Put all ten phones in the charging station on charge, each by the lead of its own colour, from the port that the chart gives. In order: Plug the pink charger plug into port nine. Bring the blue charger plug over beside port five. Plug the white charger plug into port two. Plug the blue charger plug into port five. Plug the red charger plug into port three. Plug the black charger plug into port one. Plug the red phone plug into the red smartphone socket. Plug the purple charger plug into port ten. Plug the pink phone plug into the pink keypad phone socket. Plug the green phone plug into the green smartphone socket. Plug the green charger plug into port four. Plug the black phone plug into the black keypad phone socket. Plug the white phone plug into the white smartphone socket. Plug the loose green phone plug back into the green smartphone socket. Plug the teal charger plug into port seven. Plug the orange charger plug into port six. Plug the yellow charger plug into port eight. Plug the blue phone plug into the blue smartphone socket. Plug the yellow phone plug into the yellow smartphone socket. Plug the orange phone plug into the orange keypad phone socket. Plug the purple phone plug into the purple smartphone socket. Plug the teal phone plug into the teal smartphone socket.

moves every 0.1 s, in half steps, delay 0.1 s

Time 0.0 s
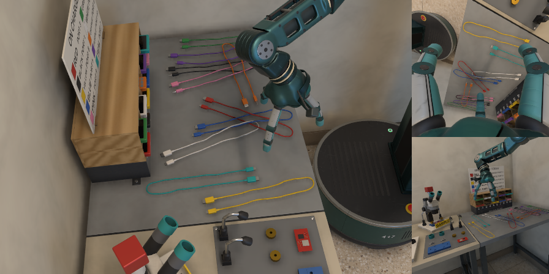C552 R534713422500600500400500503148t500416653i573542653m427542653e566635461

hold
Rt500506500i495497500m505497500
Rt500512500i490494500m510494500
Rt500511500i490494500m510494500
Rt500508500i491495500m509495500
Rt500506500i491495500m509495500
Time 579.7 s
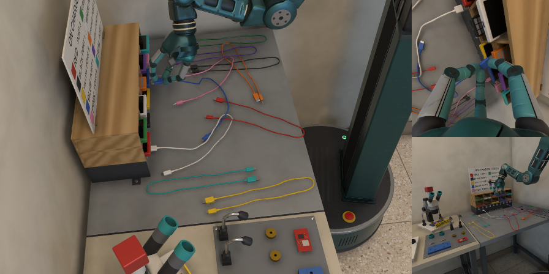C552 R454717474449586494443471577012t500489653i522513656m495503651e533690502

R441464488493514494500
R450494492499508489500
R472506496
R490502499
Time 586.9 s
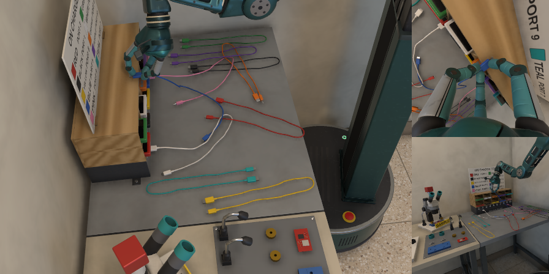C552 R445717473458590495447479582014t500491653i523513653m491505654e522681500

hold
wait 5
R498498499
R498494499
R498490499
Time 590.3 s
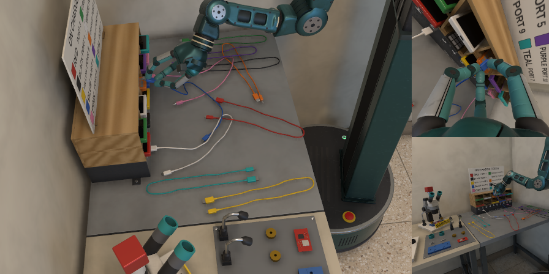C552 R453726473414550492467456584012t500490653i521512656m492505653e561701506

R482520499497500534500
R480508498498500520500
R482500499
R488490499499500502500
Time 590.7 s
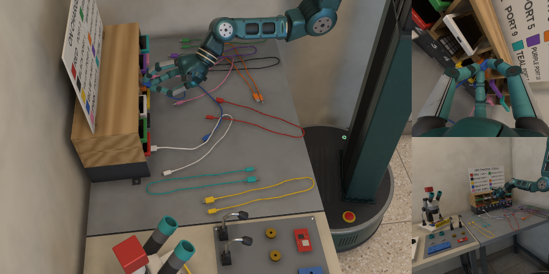C552 R449728473406534491475452584012t500490653i521512656m492505653e563702507

R498484499
R506482500
R510482501
R508482500t500502500m505497497
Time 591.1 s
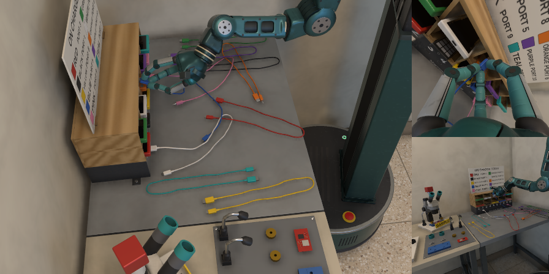C552 R450724473407534491475453584010t500490653i518510656m492505653e564702507

R506480502t500503499m507496495
R504480501t500505498m509495495
R502482501t500507497m510494494
R500486500t500508496
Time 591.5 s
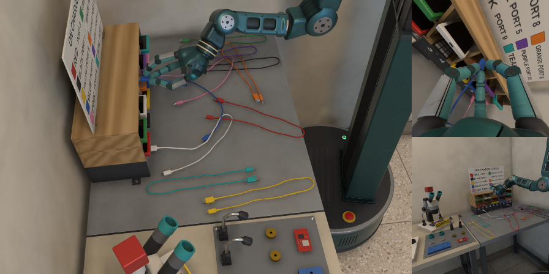C552 R451721474407535491475453584011t500490653i518510656m491505653e564702507

R501492498t500509495
hold
R500498500
hold
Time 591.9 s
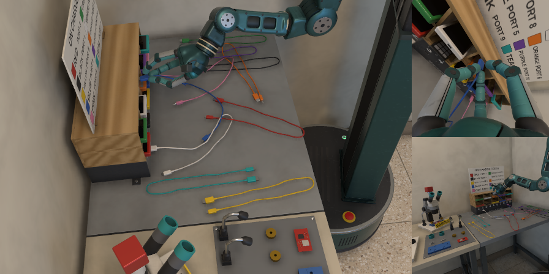C552 R451720473407535491475453584010t500491653i518510656m491505653e564702507

hold
hold
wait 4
Rt500501500i495497497m505497497
Ri492496498m508495496
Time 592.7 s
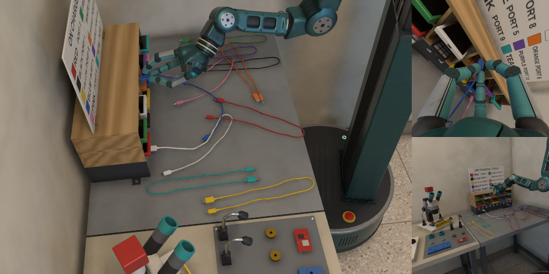C552 R451720473407534491475453584010t500491653i518510655m491505653e564702507

Rm510494494
Rt500503499i494497499
Rt500505498i495497499
Rt500506497m510494494
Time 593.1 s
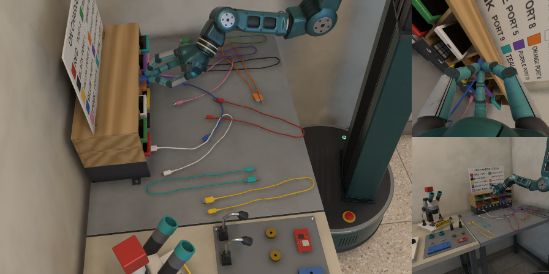C552 R451720473406534491475453584003t500490653i509505653m491505653e564702507

Rt500507496
hold
hold
R504502499
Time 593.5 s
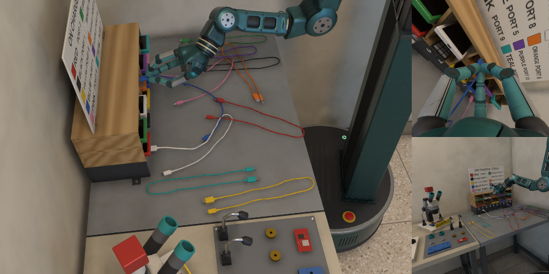C552 R451720473406534491475453584002t500490653i508504653m492505653e564702507

R506504500
R506504500
hold
hold
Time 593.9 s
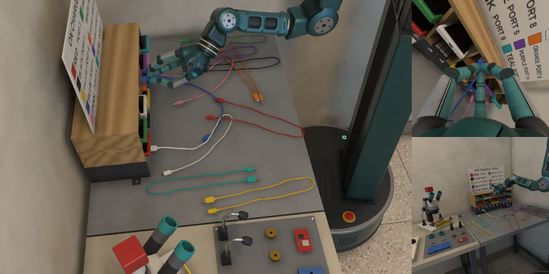C552 R452721473406534491475453584002t500490653i507504653m492505653e565702507

hold
R515520504
R527542508498498499500
R525562507498496501500
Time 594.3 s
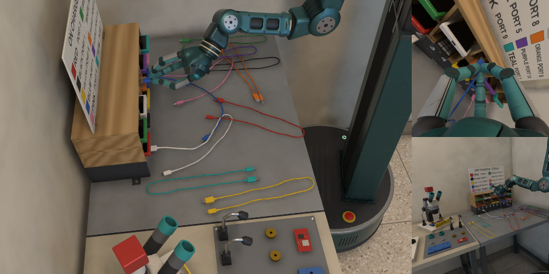C552 R455725474407535491474453585002t500490653i507504653m492505653e568703508

R513576504497496503500
R506584502496498505500
R502586501496500505500
R499586502499502504500
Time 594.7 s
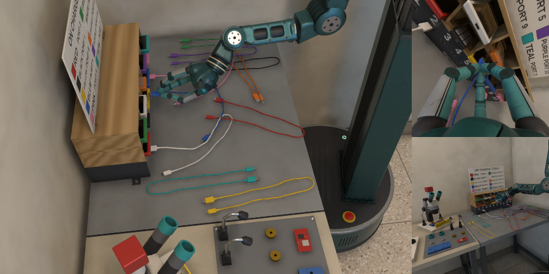C552 R456742474406531488474454585002t500490653i507504653m492505653e570703508

R499582502503502503500
R496572499504502501500
R492558500503502497500
R492534500
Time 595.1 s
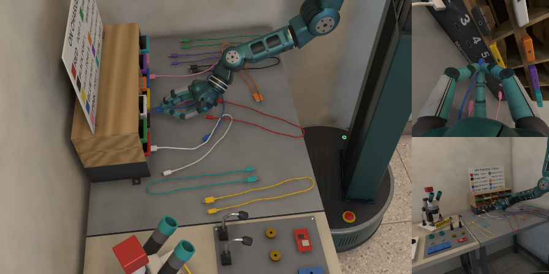C552 R455758475405531491476452585002t500490653i507504653m492505653e564702507

hold
hold
hold
hold
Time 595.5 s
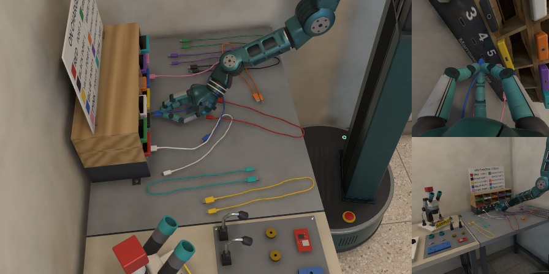C552 R455759475405531491476453585002t500490653i507504653m492505653e563702507

hold
R500500500
hold
hold
hold
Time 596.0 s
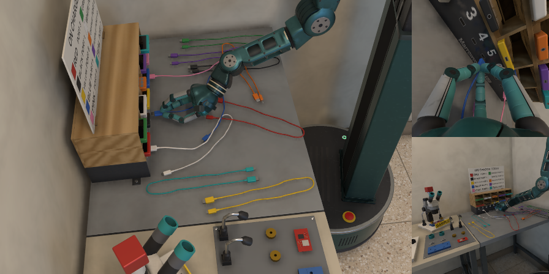C552 R455759475405531491476453585002t500490653i507504653m492505653e563702507

R493504494498508499500
R486506490498514501500
R488504492498510501500
R492502498
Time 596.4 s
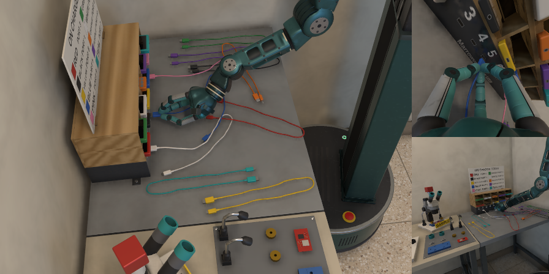C552 R453760473405531497482454587002t500490653i507504653m492505653e561701505

R496500499
R496500499
hold
R498500501
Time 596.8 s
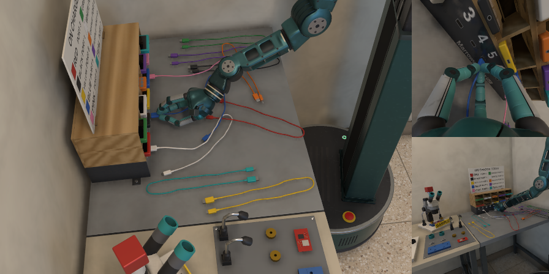C552 R452760473405531496482454587002t500490653i507504653m492505653e560701505

hold
R496498501
R496498499
hold
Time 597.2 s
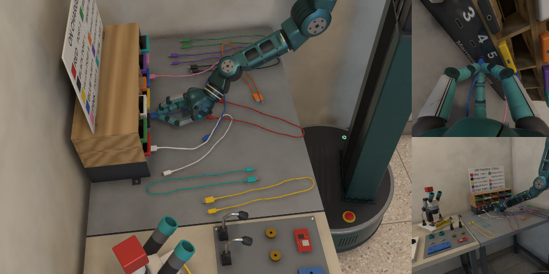C552 R452760473405531496482454587002t500490653i507504653m492505652e559701505

hold
R494500498
Rt500501500m503498499
R494498500t500503499m506497497
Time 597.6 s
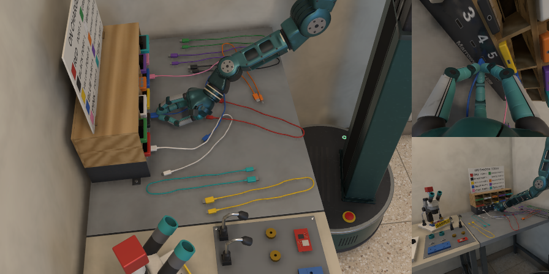C552 R452760473405531496482454587002t500490653i507504653m491505653e559701505

Rt500504499m508495496
R494498500500500500500t500505498m510494494
Rt500507497
Rt500508496
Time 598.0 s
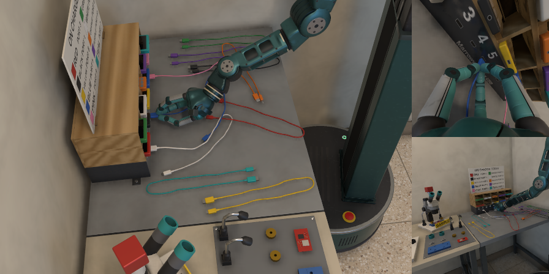C552 R452760473405531496481454587002t500490653i507504653m491505653e559701505

hold
hold
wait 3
R494496498
R492496498
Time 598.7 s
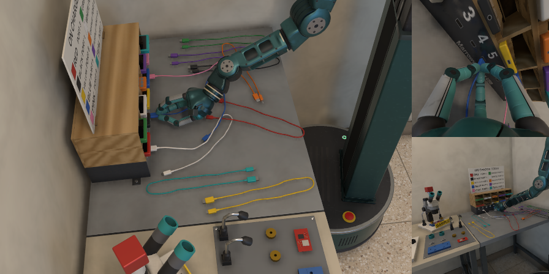C552 R452760473405531496481454587002t500491653i507504653m491505653e559701505

R490496499
R488496499
R486494498t500502499m505497497
R484494498m508495496
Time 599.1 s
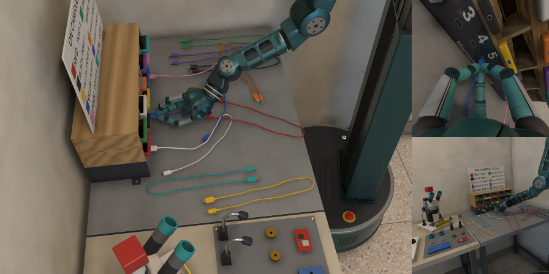C552 R452760473405532496481454587002t500491653i507504653m491505653e558701505

Rt500503498m509495495
Rt500505498m510494495
Rt500506498i500500499m510494494
Rt500507497
hold
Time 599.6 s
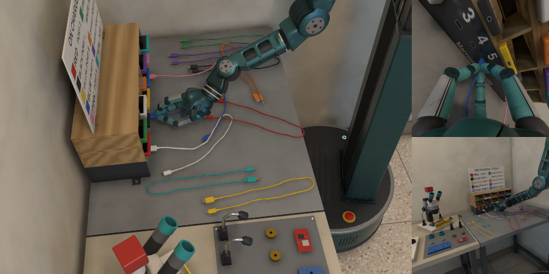C552 R451760473405532496481454587002t500491653i508504652m491505653e558701505

Rt500502499m505497497
Rt500503500m508495496
Rt500504499m509495495
Rt500505499
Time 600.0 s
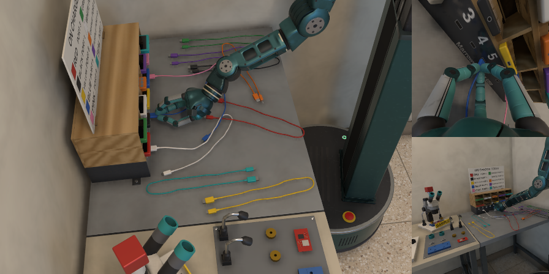C552 R451760473405532496481454587002t500491653i508504652m491505653e558701505

Rt500506498m510494494
hold
R485494500
R483494501
R481494501
R479494500
R479494500
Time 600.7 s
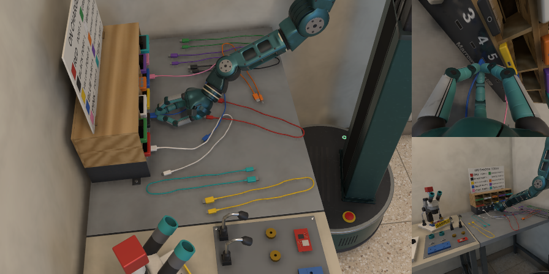C552 R451760473405532496481454587002t500491653i508504652m491505653e557700504

R479494500
R479494500
hold
hold
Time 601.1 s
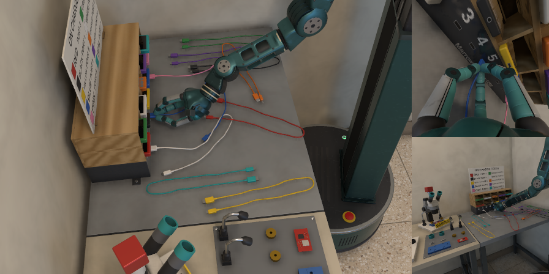C552 R450760473405532496481454587002t500491653i508504652m491505653e556700504

hold
R484494500
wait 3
R487496501t500495499i504502500m498501499
R493496502t500488499i508505500m492505499
R498498501t500483499i511506500m488507499
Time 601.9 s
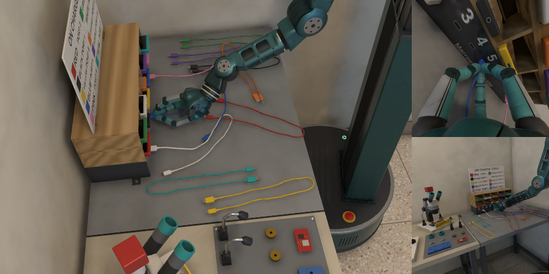C552 R449759473405531496481454587009t500487652i511506652m489506652e556700504

R506502502t500485499m490506500
R508504500t500495500m496502501
R508500500t500502501
R515500500t500504501
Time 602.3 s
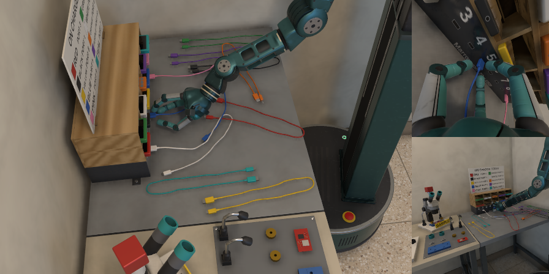C552 R450760473405531496482454587030t500474652i519511652m480511652e557701505

R522498502
R532492503
R536486504t500501500
R526490503
